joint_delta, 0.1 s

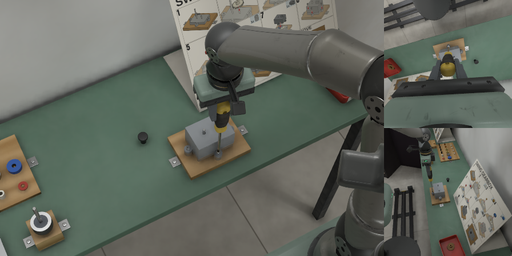R joints 1 6 16 122 -2 53 25, 409 88 215, -1 -1 -100, 16 99 -1, 31. Torso joints 505. Camera -165 480 1331, 44 -25 -86, -47 -88 1

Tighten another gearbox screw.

R478502476503503492781490
